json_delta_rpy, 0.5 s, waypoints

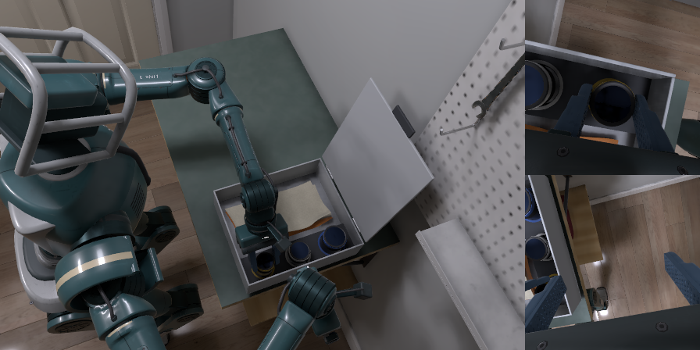R 407 -386 207, 26 1 -97, 0 -100 -1, 110. L 365 -225 74, -1 -41 -91, -100 0 0, 45. Base. Camera 164 -510 1119, 24 42 -87, 93 -36 7

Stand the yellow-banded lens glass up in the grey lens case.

{"right": {"position": {"x": -0.2, "y": 0.0, "z": 0.0}}, "left": {"position": {"x": -0.3, "y": 2.2, "z": -6.3}, "grip": 0.30}}
